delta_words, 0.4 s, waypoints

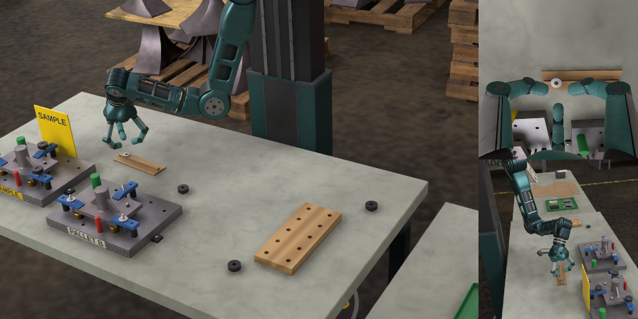R -416 1026 1815, 0 100 0, 37 0 -93, 35, tips 0 -26 136, 22 13 136, -22 13 136. Base. Camera 1080, -4 52 85, 100 8 0

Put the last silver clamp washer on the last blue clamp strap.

R left 4 down 18 away 1 close 7t500503499i498498499m502499499 B500500500
